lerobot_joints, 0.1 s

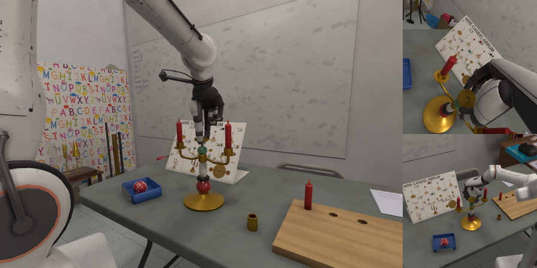R joints -23 1 110 11 43 -47, 545 279 250, -1 -1 -100, 70 71 -1, 46, tips 23 32 177, 34 99 178, 9 99 177, -14 61 79, -31 59 72. Torso joints 419. Base. Camera 127 -311 378, 57 81 -16, 81 -58 -3
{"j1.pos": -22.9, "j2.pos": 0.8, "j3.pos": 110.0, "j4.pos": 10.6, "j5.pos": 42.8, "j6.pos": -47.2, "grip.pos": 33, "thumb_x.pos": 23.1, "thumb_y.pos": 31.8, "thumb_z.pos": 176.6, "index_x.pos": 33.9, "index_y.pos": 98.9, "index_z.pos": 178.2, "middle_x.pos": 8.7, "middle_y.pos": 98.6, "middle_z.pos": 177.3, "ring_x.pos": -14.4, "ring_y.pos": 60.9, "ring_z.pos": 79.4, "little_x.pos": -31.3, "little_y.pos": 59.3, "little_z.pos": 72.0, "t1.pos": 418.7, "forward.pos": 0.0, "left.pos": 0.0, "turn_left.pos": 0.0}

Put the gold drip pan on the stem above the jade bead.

{"j1.pos": -22.9, "j2.pos": 1.0, "j3.pos": 110.6, "j4.pos": 11.2, "j5.pos": 42.0, "j6.pos": -47.4, "grip.pos": 23, "thumb_x.pos": 25.4, "thumb_y.pos": 58.0, "thumb_z.pos": 170.5, "index_x.pos": 32.0, "index_y.pos": 84.2, "index_z.pos": 174.3, "middle_x.pos": 8.5, "middle_y.pos": 88.2, "middle_z.pos": 173.7, "ring_x.pos": -14.6, "ring_y.pos": 61.3, "ring_z.pos": 78.9, "little_x.pos": -30.6, "little_y.pos": 59.3, "little_z.pos": 72.0, "t1.pos": 418.7, "forward.pos": 0.0, "left.pos": 0.0, "turn_left.pos": 0.0}
